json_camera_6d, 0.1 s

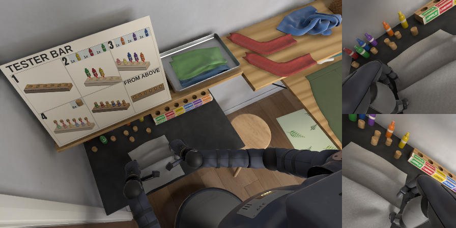R 12 198 1085, -11 50 86, -44 -80 40, 20, tips 15 23 124, 15 71 125, 6 44 74, -10 41 66, -21 39 60. L -151 274 1051, 13 38 91, 45 80 -40, 20, tips 15 -23 124, 15 -71 125, 7 -44 74, -10 -41 66, -22 -39 60. Base. Camera 1085, 0 -43 -90
{"right": {"position": [0.012, 0.198, 1.085], "rotation": [-0.889, 0.337, -0.309, -0.444, -0.800, 0.403], "gripper": 0.020, "thumb": [0.015, 0.023, 0.124], "index": [0.015, 0.071, 0.125], "middle": [0.006, 0.044, 0.074], "ring": [-0.010, 0.041, 0.066], "little": [-0.021, 0.039, 0.060]}, "left": {"position": [-0.151, 0.274, 1.051], "rotation": [0.885, -0.460, 0.064, 0.445, 0.801, -0.400], "gripper": 0.020, "thumb": [0.015, -0.023, 0.124], "index": [0.015, -0.071, 0.125], "middle": [0.007, -0.044, 0.074], "ring": [-0.010, -0.041, 0.066], "little": [-0.022, -0.039, 0.060]}, "base": [0.000, 0.000, 0.000]}

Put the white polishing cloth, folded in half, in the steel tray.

{"right": {"position": [0.011, 0.196, 1.085], "rotation": [-0.890, 0.335, -0.309, -0.443, -0.795, 0.415], "gripper": 0.020, "thumb": [0.015, 0.022, 0.124], "index": [0.015, 0.071, 0.125], "middle": [0.006, 0.044, 0.074], "ring": [-0.010, 0.041, 0.066], "little": [-0.021, 0.039, 0.060]}, "left": {"position": [-0.152, 0.273, 1.052], "rotation": [0.885, -0.461, 0.067, 0.445, 0.794, -0.414], "gripper": 0.020, "thumb": [0.015, -0.022, 0.124], "index": [0.015, -0.071, 0.125], "middle": [0.007, -0.044, 0.074], "ring": [-0.010, -0.041, 0.066], "little": [-0.021, -0.039, 0.060]}, "base": [0.000, 0.000, 0.000]}
